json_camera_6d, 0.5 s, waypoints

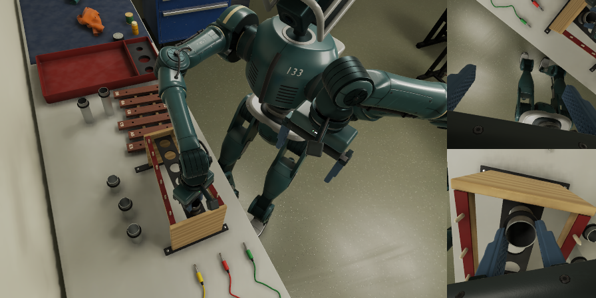R -86 153 889, -8 57 82, -65 59 -48, 35. L 169 20 638, -10 59 80, -76 -57 32, 110. Base. Camera 1029, 10 -59 -80
{"right": {"position": [-0.086, 0.153, 0.889], "rotation": [0.756, 0.570, -0.322, -0.649, 0.590, -0.481], "gripper": 0.035}, "left": {"position": [0.169, 0.020, 0.638], "rotation": [-0.647, 0.573, -0.502, -0.756, -0.568, 0.325], "gripper": 0.110}, "base": [0.000, 0.000, 0.000]}

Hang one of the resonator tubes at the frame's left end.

{"right": {"position": [-0.089, 0.172, 0.914], "rotation": [0.756, 0.571, -0.320, -0.648, 0.585, -0.488], "gripper": 0.050}, "left": {"position": [0.169, 0.020, 0.638], "rotation": [-0.647, 0.573, -0.502, -0.756, -0.568, 0.325], "gripper": 0.110}, "base": [0.000, 0.000, 0.000]}
